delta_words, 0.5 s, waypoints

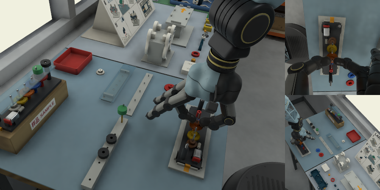R 172 446 414, -4 100 1, -95 -5 32, 6, tips 0 -17 158, 30 113 166, 0 13 160, -30 111 168. Camera 502, 5 66 75, 100 -8 0

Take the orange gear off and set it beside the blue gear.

R up 19 away 1 close 6t500502499i500498501m500496498r500505495
